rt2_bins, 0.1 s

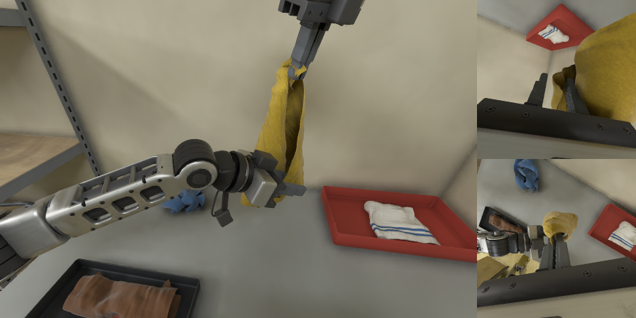R 478 -141 461, 25 15 -96, 46 -89 -2, 2. L 441 -151 253, 24 -87 -44, 96 26 0, 31. Base. Head -6 32. Camera 129 -9 512, 85 -8 -52, -10 -100 0

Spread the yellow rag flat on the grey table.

0 128 128 128 128 128 128 255 128 128 128 128 128 128 182 128 128 128 128 128
